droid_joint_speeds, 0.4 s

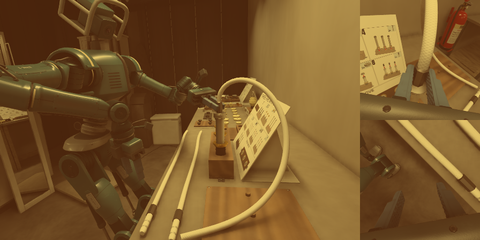R joints 68 90 -95 135 -108 62 -10, 285 -312 84, 8 14 -99, 84 -54 0, 55. L joints 58 16 -66 100 -158 49 40, 552 -108 253, 69 -63 -36, -68 -73 -1, 22. Torso joints 415. Base. Camera 562 -882 388, -20 95 -23, 98 19 -7

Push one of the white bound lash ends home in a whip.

[0.00, 0.01, 0.00, 0.02, -0.01, 0.00, 0.01, 0.50, 0.05, 0.00, 0.03, 0.05, 0.05, 0.07, -0.01, 1.00, 0.000, 0.000, 0.000, 0.000]
